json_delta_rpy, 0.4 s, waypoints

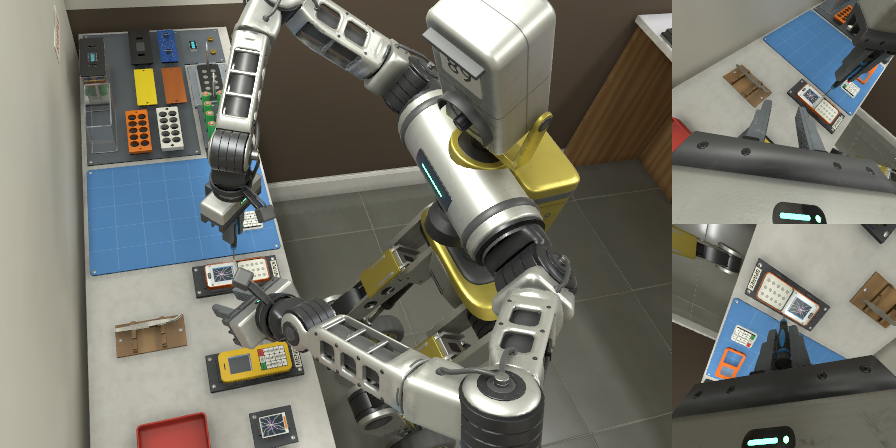R 418 -113 115, -1 0 -100, 77 63 0, 16. L 461 42 139, 37 -67 -64, -88 -48 0, 34. Base. Camera 572 534 1006, -30 -54 -78, -93 34 12

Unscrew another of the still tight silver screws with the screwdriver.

{"right": {"position": {"x": -1.5, "y": -0.4, "z": 0.7}, "rotation": {"roll": -0.1, "pitch": -0.1, "yaw": -47.1}, "grip": 0.00}, "left": {"position": {"x": -0.2, "y": -0.2, "z": 0.2}}}
